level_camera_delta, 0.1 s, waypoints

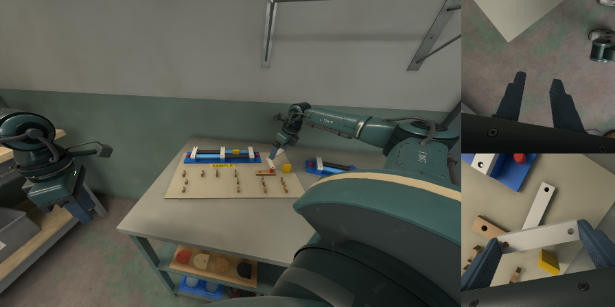R 216 391 581, -16 97 18, 73 -1 68, 89. L -338 316 223, -1 100 0, 51 0 -86, 30. Base. Head -40 34. Camera 1286, 0 56 83, 100 0 0

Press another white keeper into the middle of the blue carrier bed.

R495501440499465500490 L500500501500500500500 B500500500 E505501
